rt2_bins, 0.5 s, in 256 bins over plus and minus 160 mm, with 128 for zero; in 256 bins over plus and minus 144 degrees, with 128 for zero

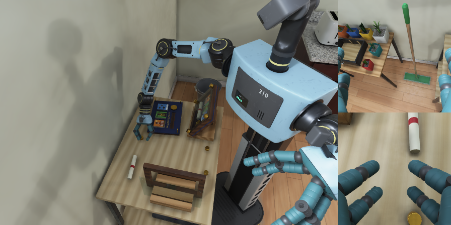R 409 -382 93, 38 52 -77, 81 -59 0, 32, tips 19 -25 131, 19 24 131, -19 24 130, -19 -23 130. L 415 288 706, 77 -26 -58, -47 -85 -24, 112, tips 19 66 131, 19 -66 131, -19 -66 131, -19 66 131. Base. Camera 635 346 1089, -33 -60 -73, -87 49 -2

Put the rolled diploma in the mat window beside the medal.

0 199 186 107 128 128 128 173 128 128 128 128 128 128 128 128 128 128 128 128 128 129 128 128 128 128 0 128 128 128 128 128 128 128 128 128 128 128 128 128 128 128
